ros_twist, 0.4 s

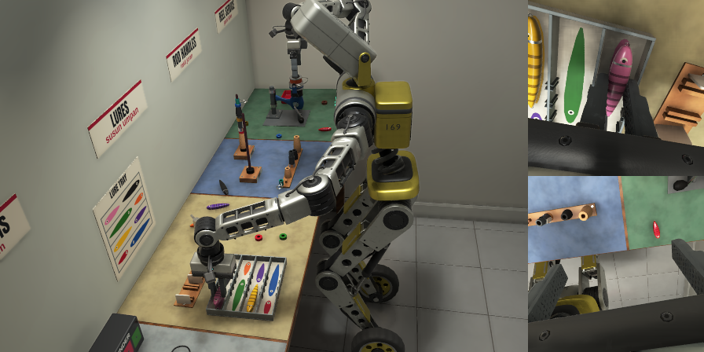R 272 -298 328, 0 0 -100, 0 -100 0, 110. L 412 589 38, 0 1 -100, 100 -3 0, 17. Base. Camera 41 1533 1033, 18 -82 -54, -98 -15 -10

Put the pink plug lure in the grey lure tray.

right_twist: {linear: {x: 0.000, y: 0.000, z: 0.000}, angular: {x: 0.00, y: 0.00, z: 0.00}}
right_gripper: {position: 0.110}
left_twist: {linear: {x: 0.000, y: 0.002, z: -0.040}, angular: {x: -0.01, y: 0.00, z: -0.01}}
left_gripper: {position: 0.011}
cmd_vel: {linear: {x: 0.000, y: 0.000}, angular: {z: 0.000}}
